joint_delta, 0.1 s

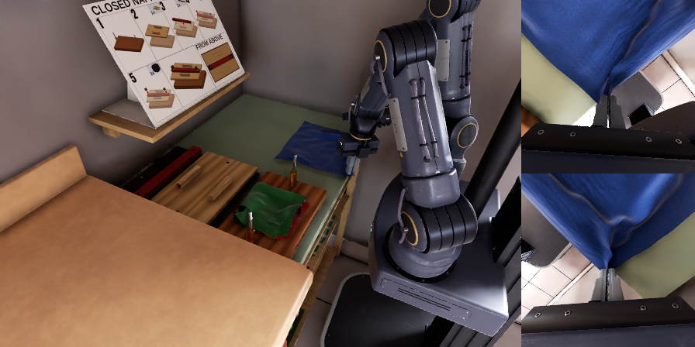R joints -47 24 -85 134 15 28 -98, 286 -348 28, 6 -6 -100, 77 -63 8, 2. L joints -53 47 4 107 -25 44 25, 291 -113 27, 6 0 -100, -77 -63 -4, 2. Torso joints 438. Base. Camera 161 797 680, 35 -71 -61, -89 -45 1

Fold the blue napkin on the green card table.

R520503521499505493498521 L503504498501498496499520
